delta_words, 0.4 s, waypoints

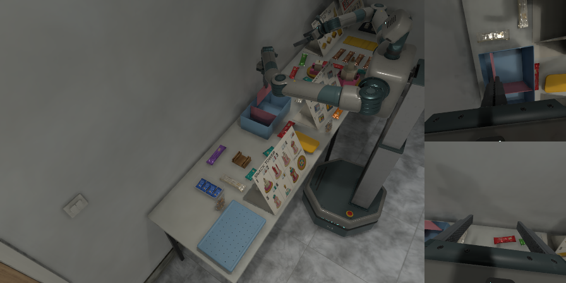R 487 1173 1845, -60 64 48, 63 1 78, 128. L 227 1332 1585, -1 100 -1, 81 0 -59, 2. Base. Camera 1560, -8 76 64, 99 10 0

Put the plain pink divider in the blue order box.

R near 1 L right 2 down 12 away 2 tipaway 0 close 2 B500500500
